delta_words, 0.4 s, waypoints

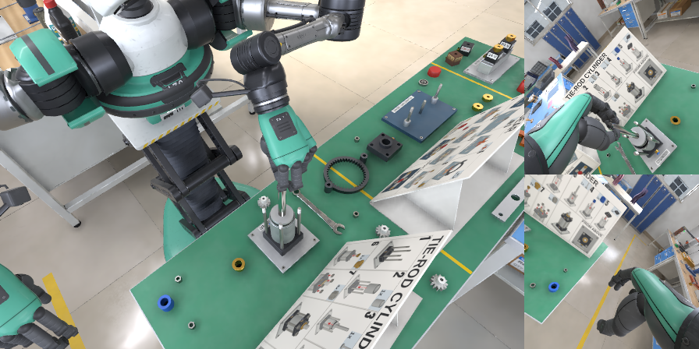R -372 521 127, -1 100 2, 71 2 -70, 66, tips 14 6 124, 24 87 125, 6 87 125, -10 40 66, -22 39 60. L 0 477 343, 0 100 0, -44 0 90, 7, tips 15 -35 124, 24 -57 125, 6 -56 125, -10 -43 56, -22 -41 51. Base. Camera 733, -6 80 60, 100 8 0

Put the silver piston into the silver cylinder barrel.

R right 0 open 1t500500500i500499500m500500500r500500500l500500500 L down 8 tipaway 0 close 7t501484495i498510496m500508496r500501500l501500501 B500500500
